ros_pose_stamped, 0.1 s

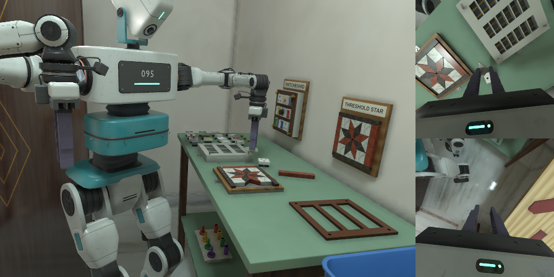R 300 -330 181, 0 0 -100, 97 -25 0, 33. L 311 418 87, -1 1 -100, -44 90 2, 26. Base. Camera 905 -571 392, -63 74 -25, 75 66 6
right_pose: {position: {x: 0.2998, y: -0.3303, z: 0.1806}, orientation: {x: 0.790, y: 0.614, z: -0.001, w: 0.001}}
right_gripper: {position: 0.0332}
left_pose: {position: {x: 0.3109, y: 0.4179, z: 0.0873}, orientation: {x: 0.224, y: -0.974, z: -0.008, w: 0.002}}
left_gripper: {position: 0.0256}
base: {forward: 0.0000, left: 0.0000, turn_left: 0.000}

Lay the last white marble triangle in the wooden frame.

right_pose: {position: {x: 0.2998, y: -0.3305, z: 0.1803}, orientation: {x: 0.790, y: 0.614, z: -0.001, w: 0.001}}
left_pose: {position: {x: 0.3468, y: 0.3646, z: 0.0873}, orientation: {x: 0.288, y: -0.958, z: -0.003, w: -0.001}}
left_gripper: {position: 0.0004}
